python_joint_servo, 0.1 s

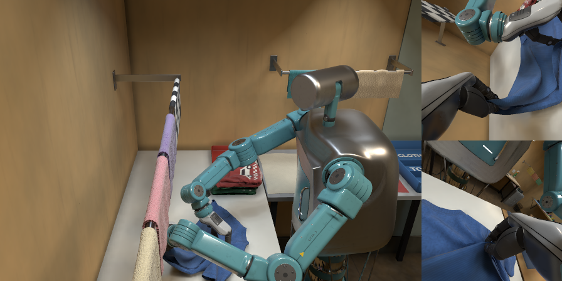R joints 77 -13 -82 41 103 -86 -97, 428 107 53, 0 0 -100, -84 54 0, 0, tips 16 42 123, 20 56 125, 4 54 124. L joints 49 30 -22 82 74 -71 -62, 609 201 127, 33 -13 -93, -27 94 -22, 0, tips 12 -43 124, 25 -46 124, 4 -53 126. Torso joints 278. Base. Camera 453 1142 986, 1 -89 -45, -100 -1 0
right.servo_j([1.346, -0.229, -1.431, 0.720, 1.806, -1.500, -1.688])
right.gripper.move(0.000)
right.move_thumb(0.016, 0.042, 0.123)
right.move_index(0.020, 0.056, 0.125)
right.move_middle(0.004, 0.054, 0.124)
left.servo_j([0.858, 0.524, -0.385, 1.423, 1.287, -1.235, -1.082])
left.gripper.move(0.000)
left.move_thumb(0.012, -0.043, 0.124)
left.move_index(0.025, -0.046, 0.124)
left.move_middle(0.004, -0.053, 0.126)
torso.move(0.278)
base.move(0.000, 0.000, 0.000)

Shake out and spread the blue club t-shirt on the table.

right.servo_j([1.333, -0.240, -1.435, 0.702, 1.797, -1.491, -1.699])
right.move_thumb(0.017, 0.056, 0.117)
right.move_index(0.020, 0.043, 0.120)
right.move_middle(0.004, 0.050, 0.122)
left.move_thumb(0.017, -0.063, 0.115)
left.move_index(0.020, -0.036, 0.119)
left.move_middle(0.005, -0.044, 0.122)
base.move(0.000, 0.000, -0.001)
